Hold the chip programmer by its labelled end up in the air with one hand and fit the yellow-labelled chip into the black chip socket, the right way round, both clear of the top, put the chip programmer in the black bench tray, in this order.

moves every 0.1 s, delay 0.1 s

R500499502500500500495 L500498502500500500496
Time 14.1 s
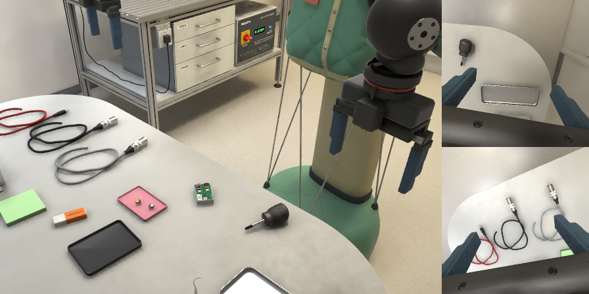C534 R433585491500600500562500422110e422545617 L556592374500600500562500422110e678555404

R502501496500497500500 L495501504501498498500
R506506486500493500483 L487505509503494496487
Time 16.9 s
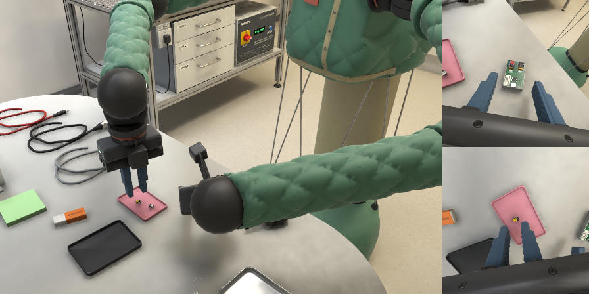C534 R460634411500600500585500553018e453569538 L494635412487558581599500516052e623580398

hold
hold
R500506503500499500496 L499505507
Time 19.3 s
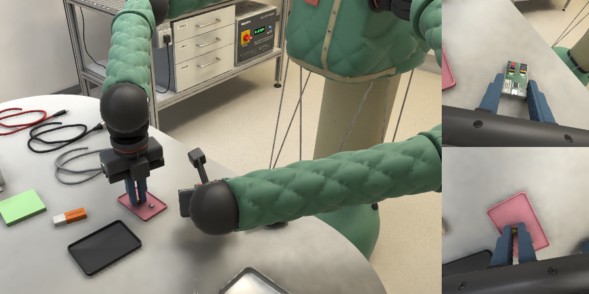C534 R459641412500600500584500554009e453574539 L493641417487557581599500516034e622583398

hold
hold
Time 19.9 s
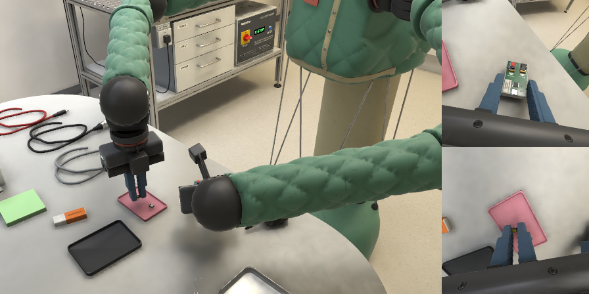C534 R460635412500600500588500548009e452568540 L493635417482557580598500522034e628580397

R505452501500530500500 L494463487500472500500
R507455501500533500500 L491469484500468500500
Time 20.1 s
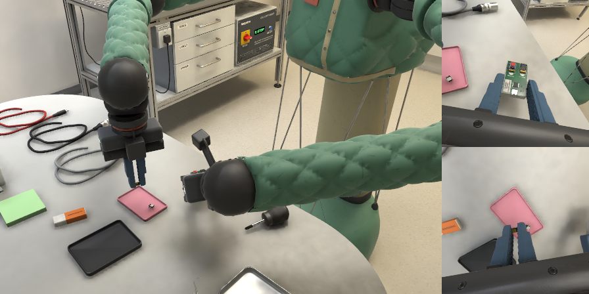C534 R460627412500600500594500534009e452565540 L492629415472557577594500534034e631578397

R512461500500534500500 L490474482500468500500
R517469501500532499500e510488490 L491479484500471500500e521489501
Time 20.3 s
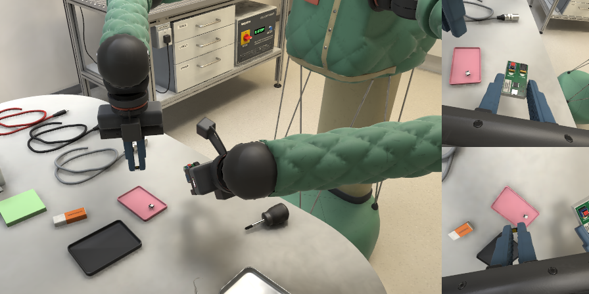C534 R462618412500600500599500510009e452561540 L490622412455558568584500555034e639575397

R523477501500530499500 L493483488500478501500e511491500
R527484501500527500500 L496488493500486501500e505495500
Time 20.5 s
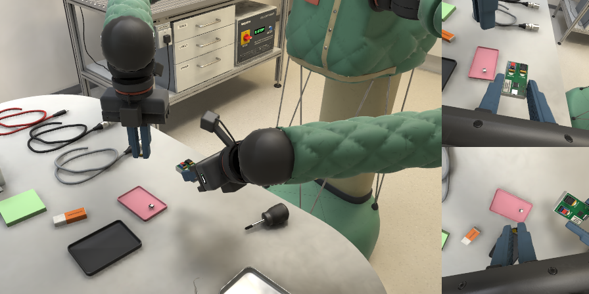C534 R466610412500600500598500481009e453556539 L488617407439558555567500574034e647570397

R532493500500525500500 L497494498500493500500
R533497500500522500500 L499497500500497500500
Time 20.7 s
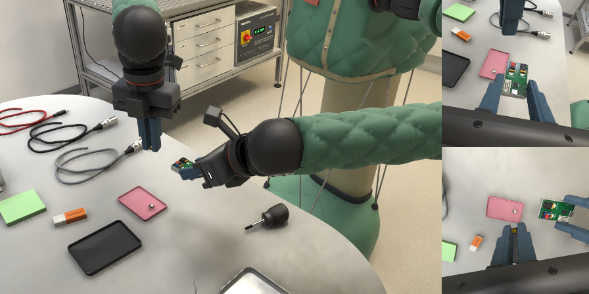C534 R471608412500600500594500466009e453555539 L487616406435557551562500579034e648570397

R529500501500518500500
R520499501500512499500
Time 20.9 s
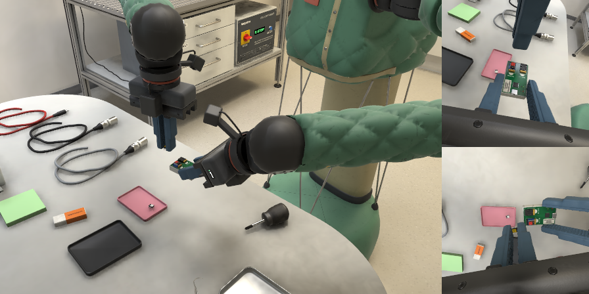C534 R480608412499600500585500448009e455555536 L487615406434557549560500580034e648569397

R510499501500507499500 L500498502
R503499502
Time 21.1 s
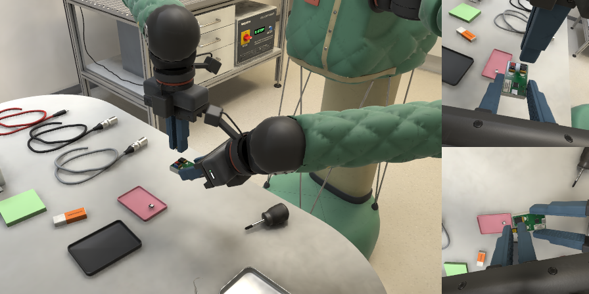C534 R483608411500600500581500441009e455556536 L487615406434557549560500580034e648569397

hold
hold
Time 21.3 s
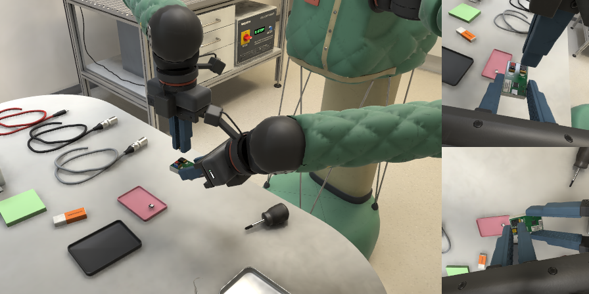C534 R484608412500600500580500440009e455556536 L487615406434557549560500580034e648569397

hold
hold
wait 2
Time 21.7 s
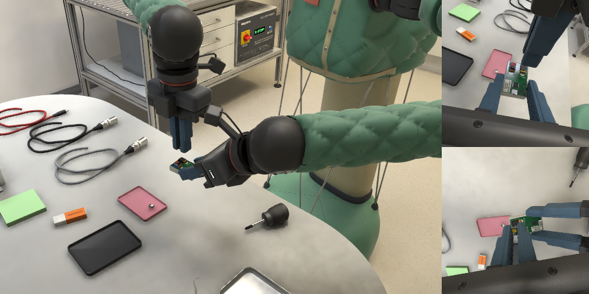C534 R484608411500600500580500440009e455556536 L487615406434557549560500580034e648569397

hold
R500501501
R501504500
R501506501
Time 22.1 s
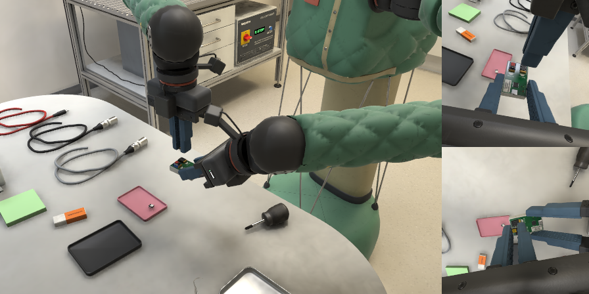C534 R484609411500600500580500440009e456557536 L487615406434557549560500580034e648569397

R500506501
R500504502
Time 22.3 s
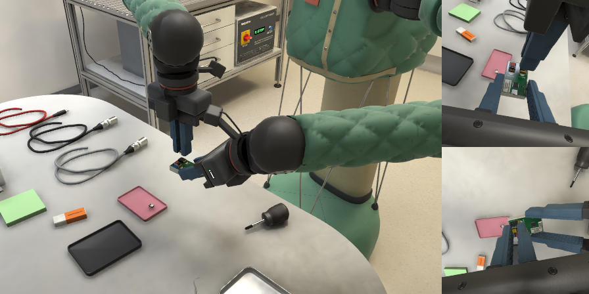C534 R484610411500600500580500440009e456557536 L487615406434557549560500580034e648569397

R500503502
R500501502
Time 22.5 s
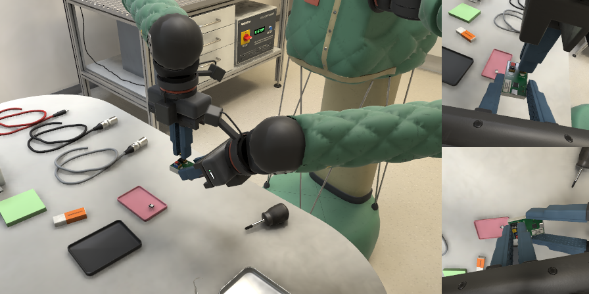C534 R484611411500600500580500440009e456558536 L487615406434557549560500580034e648569397

R500501501
R501501501
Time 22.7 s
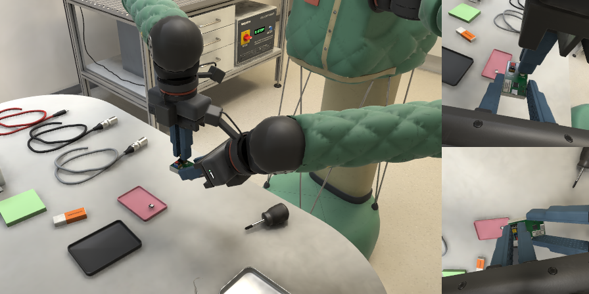C534 R484612411500600500580500440009e455559536 L487615406434557549560500580034e648569397

R501501502
R500500502
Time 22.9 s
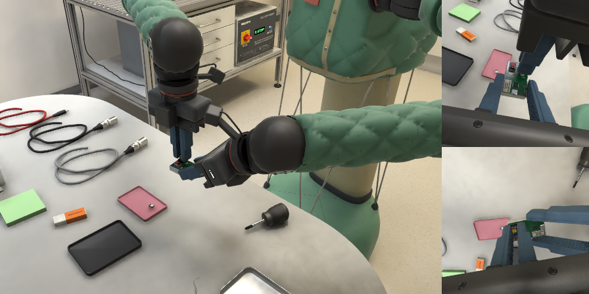C534 R484613411500600500580500440009e455559536 L487616406434557549560500580034e648569397

hold
hold
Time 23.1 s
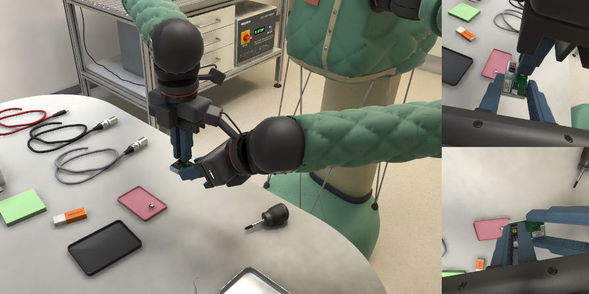C534 R484613411500600500580500440009e455559536 L487616406434557549560500580034e648569397

hold
R501498501500500501510
R501498501500500501506
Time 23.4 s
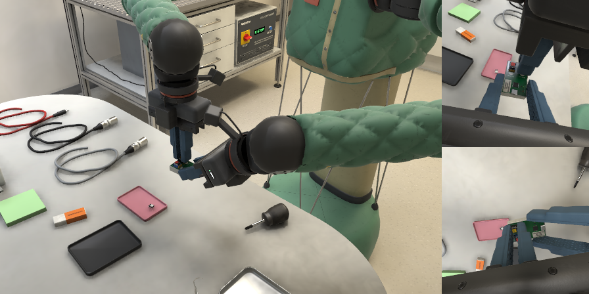C534 R483613411500600500580500440009e455559536 L487615406434557549560500580034e648569397

R501498502500500500500
hold
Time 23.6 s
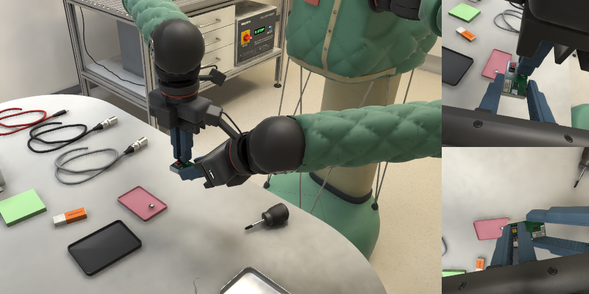C534 R484613411499600500580501440015e456559536 L487615406434557549560500580034e648569397

R499497502498500498503
R499493502496500495500e499507500 L500499501501500501500
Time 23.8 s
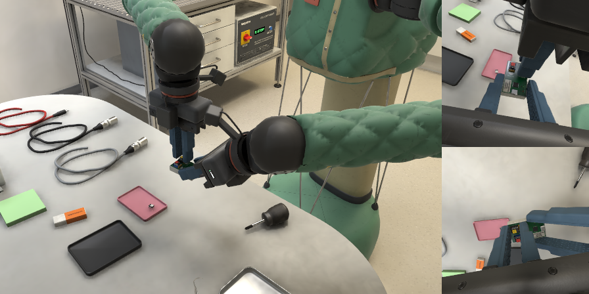C534 R484613411500600500580500440015e456559536 L487615406434557549560500580034e648569397

R499492502494500491509e494511506 L500499501502500502500
R499493502491500488500 L501499501502500504500
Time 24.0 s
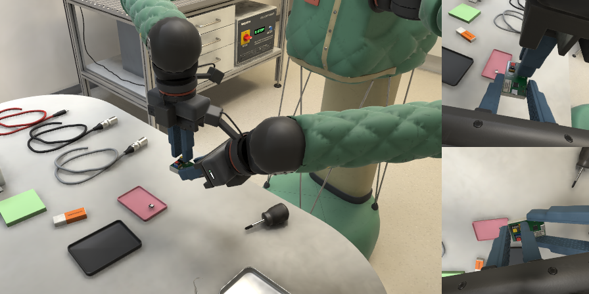C534 R483612411503600498580496440018e454559537 L487616406434556549560500580034e648569397

R499498503488500484510 L501501502503500505500
R497498503484500479500 L500499501504500506500
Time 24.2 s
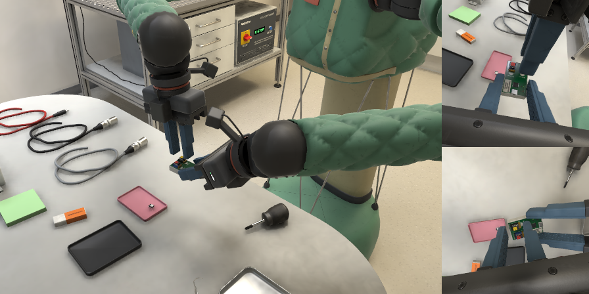C534 R483611411514598489579482441032e449565544 L487616406432553551560500580034e649572398

R498500503483500476500e485549527 L499499502505500507500
R497502503482500475500 L500501501506500507500
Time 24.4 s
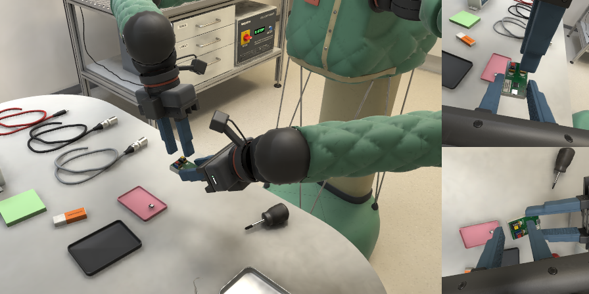C534 R483611412530593478575463445033e444575551 L487616406430548552560500580034e650575398

R499503502482500476500 L501501501506500508500
R500504502482500475500 L501500501506500508500
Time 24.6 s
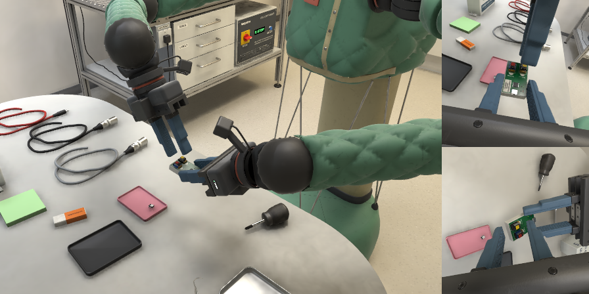C534 R482611412542585469569448449033e443580554 L487616406428544554560500580034e651576398

R501504501483500477503e506557516 L500500502505500507500e496526504
R501504500485500480500 L500500502505500507500
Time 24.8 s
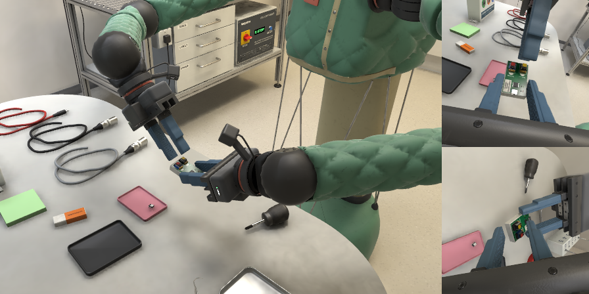C534 R482613412559568457554426460033e442599563 L487617405425535556560500580034e652583399

R503503499488500484500 L500500502505500507500e495526504
R504503499491500488497 L500499501504500506500
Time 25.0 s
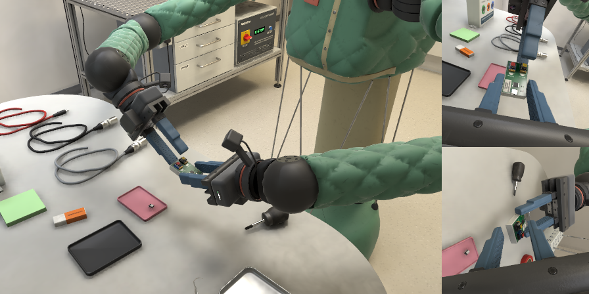C534 R482614412566557451546418466036e443603564 L487617406424531557560500580034e653585400

R505502498493500490495 L500500502503500504500e494523504
R506502497494500491500 L500499502502500503500
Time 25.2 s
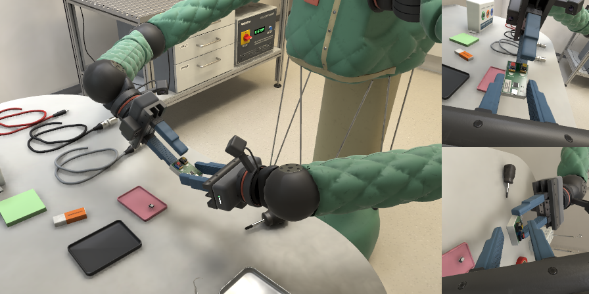C534 R483615412571548448538412472036e445611565 L487618406423526558560500580034e653589400

R505502498495500494500
R503500500
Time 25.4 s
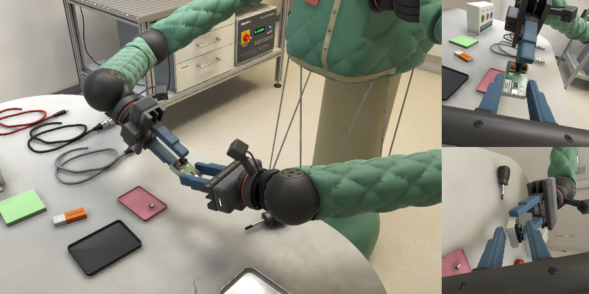C534 R484616410574539446531408476031e448617565 L487618406422522558560500580034e653592401

hold
hold
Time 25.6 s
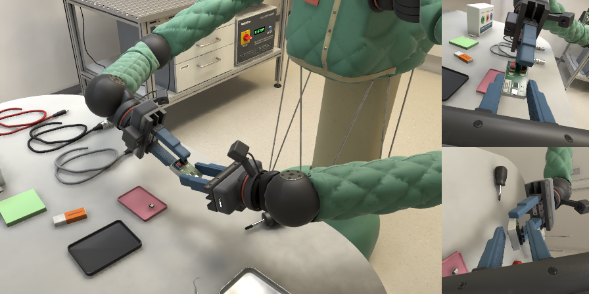C534 R485616410575538445530407478031e449618566 L487618406422522558560500580034e653592401

L500498501
hold
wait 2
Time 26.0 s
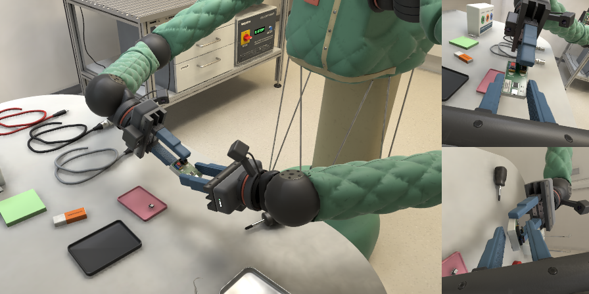C534 R485616410575538445530407478031e449618566 L487618406422522558560500580034e653592401

R501498501500500500497
R502499500500500500468
R502499500
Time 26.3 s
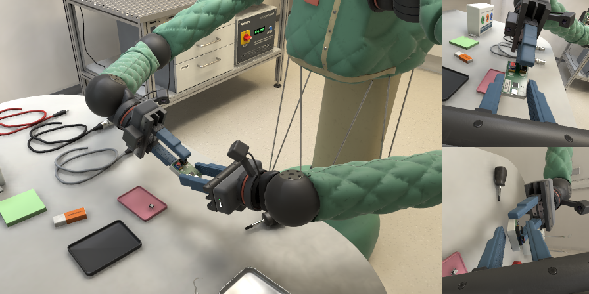C534 R485616410575538445530407478031e449618565 L487618406422522558560500580034e653592401

R502499501
hold
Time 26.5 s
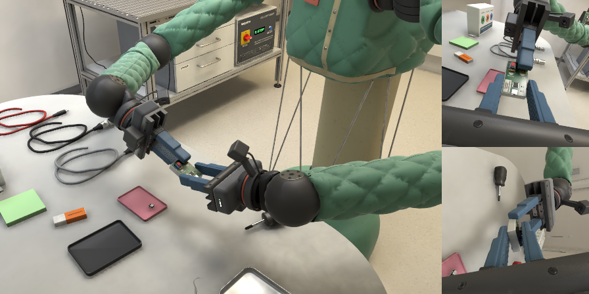C534 R485616410575538445530407478019e449618565 L487618406422522558560500580034e653592401

hold
R501498501
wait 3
R501498501500500500513
hold
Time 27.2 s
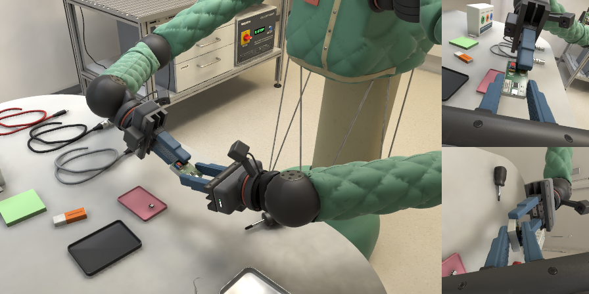C534 R485616410575538445530407477019e449618565 L487618406422522559560500580034e653592401

hold
hold
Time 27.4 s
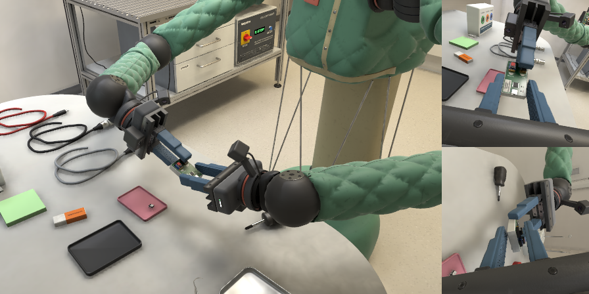C534 R485616410575538445530407477032e449618565 L487618406422522558560500580034e653592401

R498497503
R492494508
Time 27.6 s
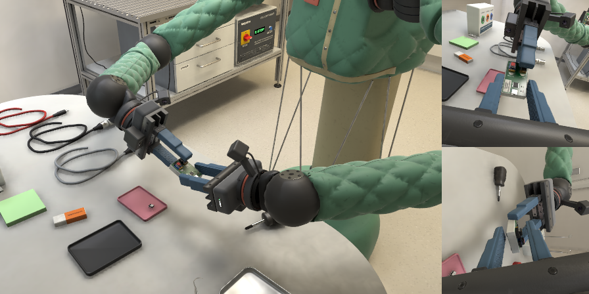C534 R485616410575538445530407477032e449618565 L487618406422522558560500580034e653592401

R486489515 L498498500499499500500e491510501
R483482526 L489500494498497498500e484511500
